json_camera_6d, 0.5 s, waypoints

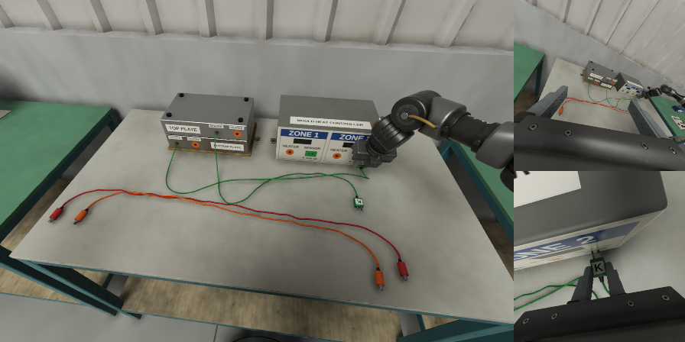R 348 -25 783, 5 35 94, 99 9 -9, 24. L -543 17 273, 43 -44 79, 89 7 -45, 110. Base. Head 3 48. Camera 617, 0 -67 -74
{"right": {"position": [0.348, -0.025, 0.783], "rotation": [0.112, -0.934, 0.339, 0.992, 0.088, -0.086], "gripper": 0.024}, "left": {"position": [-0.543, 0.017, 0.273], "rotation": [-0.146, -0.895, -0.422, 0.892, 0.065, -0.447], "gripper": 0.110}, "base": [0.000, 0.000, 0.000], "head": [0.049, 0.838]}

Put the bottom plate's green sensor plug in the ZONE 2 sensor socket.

{"right": {"position": [0.352, -0.042, 0.798], "rotation": [0.112, -0.934, 0.338, 0.992, 0.088, -0.086], "gripper": 0.000}, "left": {"position": [-0.543, 0.017, 0.273], "rotation": [-0.145, -0.895, -0.422, 0.892, 0.066, -0.447], "gripper": 0.110}, "base": [0.000, 0.000, -0.001], "head": [0.050, 0.838]}
